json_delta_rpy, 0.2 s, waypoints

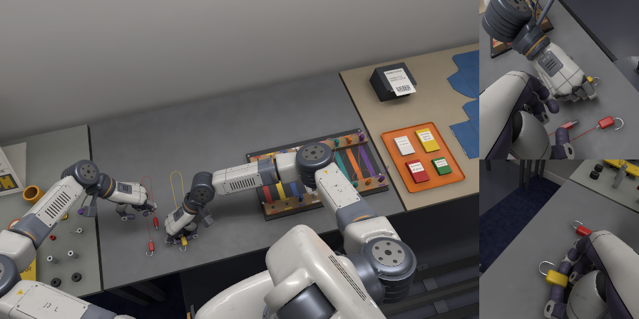R 374 149 795, -34 0 -94, 0 100 0, 6, tips 18 31 105, 18 60 107, 6 43 73, -10 40 66, -21 39 59. L 455 246 906, -30 7 -95, 11 99 4, 10, tips 17 -29 107, 17 -65 108, 6 -43 74, -10 -40 66, -21 -39 60. Base. Camera 44 86 1936, 43 -16 -89, -34 -94 0

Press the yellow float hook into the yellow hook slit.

{"right": {"position": {"x": 0.1, "y": -0.1, "z": -0.5}, "grip": 0.00, "thumb": {"thumb_x": -0.1, "thumb_y": 4.1, "thumb_z": -1.4}, "index": {"index_x": 0.9, "index_y": -4.8, "index_z": -1.8}, "middle": {"middle_x": 0.0, "middle_y": 0.0, "middle_z": -2.4}, "ring": {"ring_x": 0.0, "ring_y": 0.0, "ring_z": -2.4}, "little": {"little_x": 0.5, "little_y": 0.0, "little_z": -2.4}}, "left": {"position": {"x": 0.1, "y": 0.0, "z": 0.0}, "thumb": {"thumb_x": -0.8, "thumb_y": 0.5, "thumb_z": -0.5}, "index": {"index_x": -0.1, "index_y": 0.5, "index_z": -0.1}, "middle": {"middle_x": 0.0, "middle_y": -0.2, "middle_z": 0.3}, "ring": {"ring_x": 0.0, "ring_y": -0.1, "ring_z": -0.3}, "little": {"little_x": 0.3, "little_y": 0.1, "little_z": 0.1}}, "base": {"forward": 0.0, "left": -0.1, "turn_left": 0.0}}
